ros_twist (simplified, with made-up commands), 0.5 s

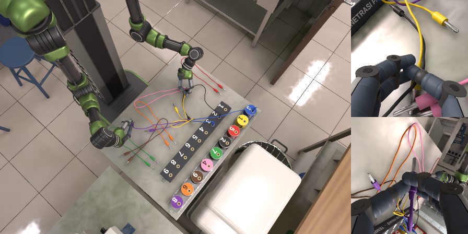R 428 -211 127, -20 79 -58, -50 43 75, 0, tips 0 -8 143, 12 -1 143, -12 14 148. L 504 158 24, 59 -56 -58, -80 -50 -33, 0, tips 0 0 141, 12 -1 145, -12 -2 145. Base. Camera 855 -362 1369, -21 26 -94, 76 65 1

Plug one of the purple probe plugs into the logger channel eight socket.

right_twist: {linear: {x: 0.044, y: 0.071, z: 0.155}, angular: {x: 0.95, y: 0.09, z: -0.13}}
right_gripper: {position: 0.000}
right_thumb: {thumb_x: 0.000, thumb_y: 0.006, thumb_z: -0.003}
right_index: {index_x: 0.000, index_y: -0.004, index_z: -0.002}
right_middle: {middle_x: 0.000, middle_y: -0.004, middle_z: -0.003}
left_twist: {linear: {x: 0.000, y: 0.000, z: 0.000}, angular: {x: 0.00, y: 0.00, z: 0.00}}
left_gripper: {position: 0.000}
left_thumb: {thumb_x: 0.000, thumb_y: 0.000, thumb_z: 0.000}
left_index: {index_x: 0.000, index_y: 0.000, index_z: 0.000}
left_middle: {middle_x: 0.000, middle_y: 0.000, middle_z: 0.000}
cmd_vel: {linear: {x: 0.000, y: 0.000}, angular: {z: 0.000}}
